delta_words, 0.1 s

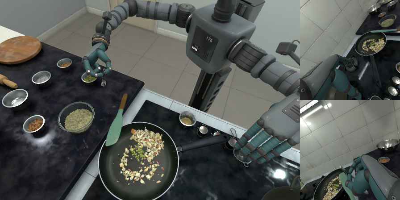R -146 424 407, 52 39 -76, -77 -18 -62, 0, tips 18 36 106, 19 53 109, 6 44 63, -10 43 57, -22 42 52. L 272 382 179, 0 100 0, 82 0 57, 96, tips 15 12 123, 21 -106 124, 4 -106 125, -13 -107 122, -28 -104 102. Camera 628, 2 80 59, 100 -3 0

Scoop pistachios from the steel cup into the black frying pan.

R left 30 down 12 away 39 cw 3 open 1t500506497i501494496m500500500r500500500l500500500 L right 0 tipaway 0
